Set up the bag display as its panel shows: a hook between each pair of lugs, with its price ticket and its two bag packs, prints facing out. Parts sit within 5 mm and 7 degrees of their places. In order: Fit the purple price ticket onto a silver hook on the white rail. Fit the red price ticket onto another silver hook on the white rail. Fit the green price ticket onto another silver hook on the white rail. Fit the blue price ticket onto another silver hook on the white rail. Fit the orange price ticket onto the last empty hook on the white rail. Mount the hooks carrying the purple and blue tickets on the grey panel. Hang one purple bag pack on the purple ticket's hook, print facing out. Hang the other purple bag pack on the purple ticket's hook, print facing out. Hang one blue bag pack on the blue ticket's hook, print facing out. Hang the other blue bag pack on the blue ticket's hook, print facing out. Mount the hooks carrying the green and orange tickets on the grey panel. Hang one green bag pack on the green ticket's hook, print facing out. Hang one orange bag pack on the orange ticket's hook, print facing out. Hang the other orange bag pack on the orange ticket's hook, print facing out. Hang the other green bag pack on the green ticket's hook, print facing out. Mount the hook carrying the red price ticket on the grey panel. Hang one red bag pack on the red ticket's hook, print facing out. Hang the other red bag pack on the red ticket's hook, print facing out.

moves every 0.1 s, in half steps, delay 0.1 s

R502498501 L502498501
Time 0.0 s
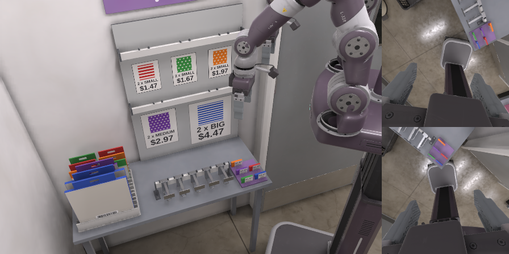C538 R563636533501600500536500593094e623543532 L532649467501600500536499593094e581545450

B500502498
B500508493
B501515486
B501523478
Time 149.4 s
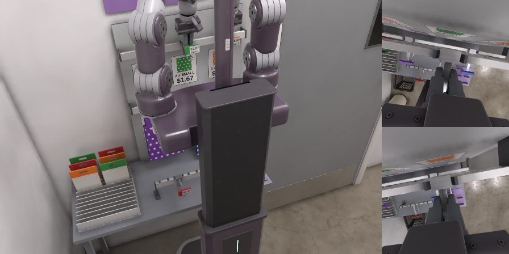C538 R527634578493598520595500532011e546539511 L484634564493598520595500532011e469544494

hold
hold
R499498498 L499498498
R499492496 L499492496502500501500
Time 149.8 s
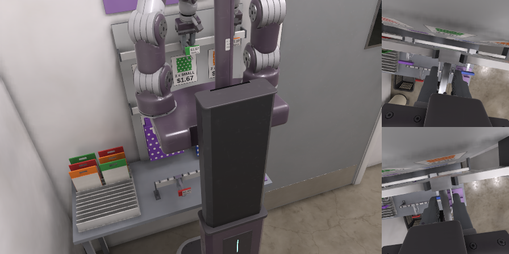C538 R526634578493598520595500532025e546539511 L485634564493598520595500532026e469544494

R500482492504500501500 L500480492504500501500
R502466486506500502500 L503464484506500502500
R506448481508500502500e514484452 L506446479507500504500
R508444471508500502500 L508444471507500504500
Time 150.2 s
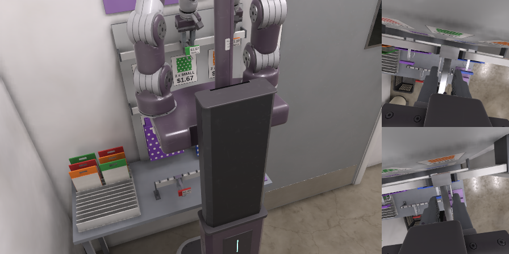C538 R527629577493597523595500532025e547538507 L485629562492597523595500532026e468543491

R511456464508500502500 L511458462508500502500
R515472455506500502500 L515476450506500502500
R523486442504500501500 L521486435504500501500
R536500435500504500500 L524496426502500501500
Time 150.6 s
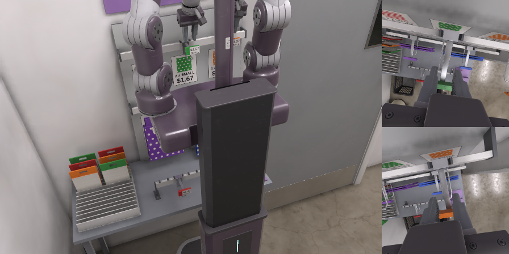C538 R530621569491596528595500532025e551536494 L488621554490596528595500532026e466539481

R552510436496510501500 L522502425502502501500
R567520449492518500500 L508514436498506501500
R577530471486524498500e492502485 L491532454493510502500e493482488
R586540490482528497500 L472552469489514503500
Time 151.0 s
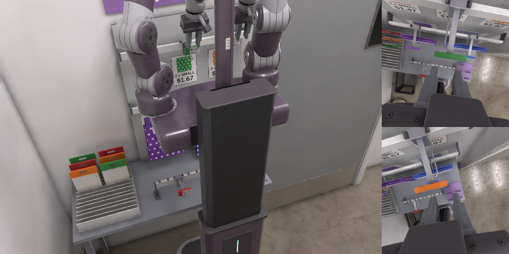C538 R541624556492596526597501523025e552537481 L491623539490595529596501529026e463538471

R594544505478530498500 L455574476484518504500
R596546507478532498500 L444584479482522503500
R597546503478532496500 L437590480482526505500
R594542498480532496500 L436590477482528505500
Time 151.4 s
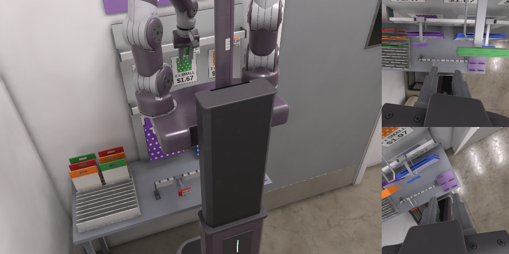C538 R563634556497599511600503499025e549536496 L479641533491598519599506513026e464537476

R586538498483530495500 L434588476484528506500
R569532499487524496500 L433588478485528508500
R546522501490516497500 L431588480485528508500
R525512499495508496500 L429588479485530508500
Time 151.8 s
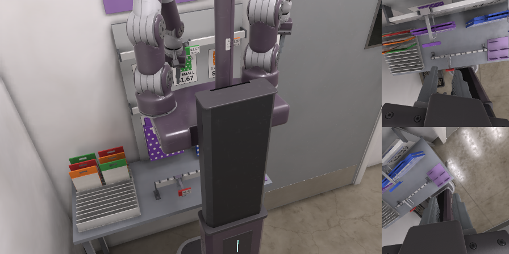C538 R576640556499600502599502483025e554537507 L467657530490599510599511494026e465540487

R509504498 L428586481485532510500
L427586479485532510500
L428586477487534509500
L430584477488534507500
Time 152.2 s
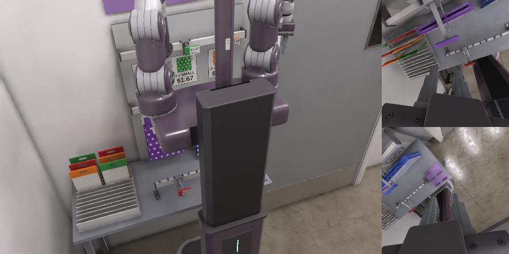C538 R578641556500600500598500481025e555537510 L451678525486599500593513467026e459554507

L429584479489534509500
L428584481489536509500
L428582481490536507500
L427582481490536507500
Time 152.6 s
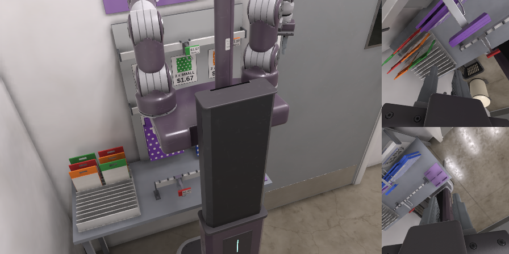C538 R578641556500600500598500481025e555537510 L438695521482598496583513446026e452567511

L426582482491538508500
L425584480494538507500
L425582480494538507500
L426580482494538507500
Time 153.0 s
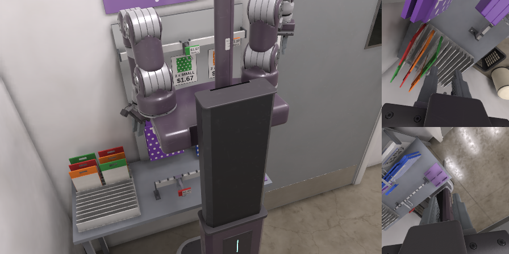C538 R578641556500600500598500481025e555537510 L421715517478597495563510423026e439590510

Re500502500 L426580482496540507500e445584488
Re502502501 L428576483498538506500e441578489
Re500500500 L433572487499534504500e445574482
Re500498500 L445558490499528502500e461560476
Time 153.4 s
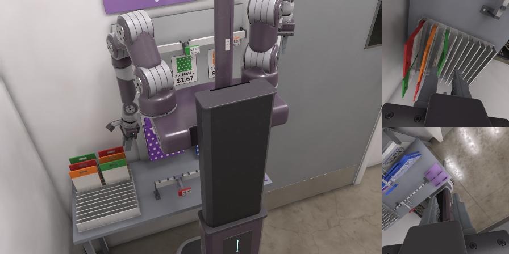C538 R578641556500600500598500481025e555537510 L407732513476597498540508409026e427607508

L462538493501520502500e475540480
Re502500501 L478518496e489522486
L490506499501504502500
hold
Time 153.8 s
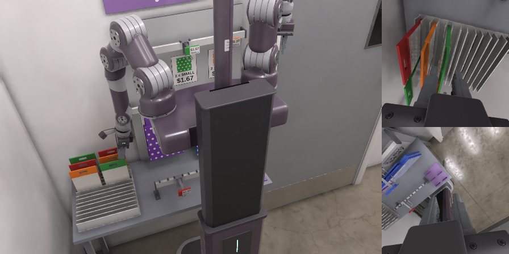C538 R578641556500600500598500481025e555537510 L402737512475597500531508405026e423613505

hold
hold
L500498500
R501498498
L502498501
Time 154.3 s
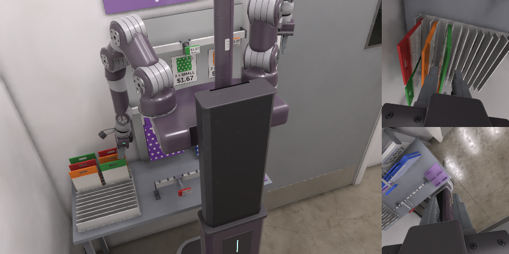C538 R578641556500600500598500481025e555537510 L402737512475597500531508405026e423613505

hold
hold
hold
L501510498
L502522499
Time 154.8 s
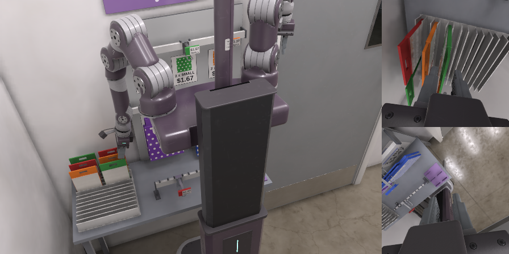C538 R578641556500600500598500481025e555537510 L402738513475597501531508405026e423614505

L502536501502500501500
L501542502
L502538501
L502528501500500500473
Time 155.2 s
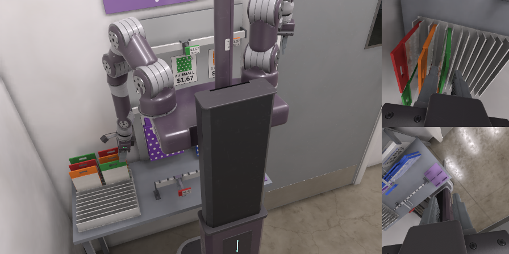C538 R578641556500600500598500481025e555537510 L402746513475597501531509405026e423622506

L500514500
hold
hold
L501498498
